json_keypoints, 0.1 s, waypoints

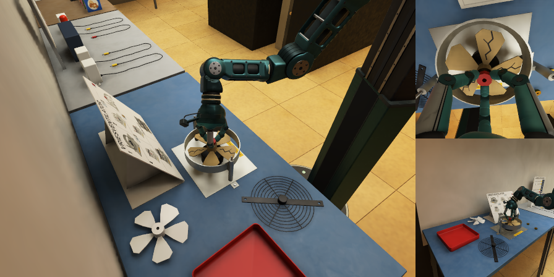R 525 137 101, 0 -1 -100, -14 -99 1, 23, tips 0 -21 152, 17 10 152, -16 9 152. Base. Camera 546 717 717, -1 -69 -72, -100 5 -4
{"arm": {"points": [524.2, 137.8, 221.0, 527.9, 158.0, 100.8, 521.7, 115.3, 101.2], "thumb": [0.0, -20.7, 152.4], "index": [17.5, 10.1, 152.4], "middle": [-16.3, 9.4, 151.8]}, "base": [0.0, 0.0, 0.000]}

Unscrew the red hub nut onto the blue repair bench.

{"arm": {"points": [525.7, 137.9, 221.1, 520.5, 151.1, 101.0, 530.9, 123.7, 101.2], "thumb": [0.0, -9.3, 147.9], "index": [3.6, 1.8, 145.3], "middle": [-4.3, 2.0, 145.8]}, "base": [0.7, 0.0, 0.000]}
